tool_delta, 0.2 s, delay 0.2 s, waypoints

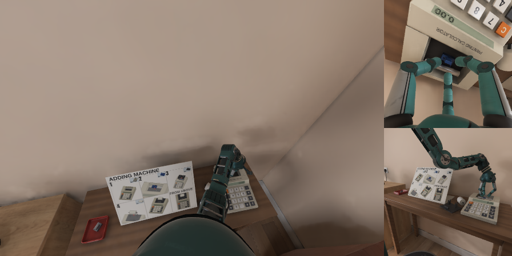R 255 772 395, -1 100 2, -99 -1 -10, 31, tips 0 -24 152, 22 13 153, -20 12 152. Base. Head 3 45. Camera 858, 0 70 71, 100 0 0

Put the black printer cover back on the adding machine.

R529522475512471566504t500497500i501501500m498501500 B500500500
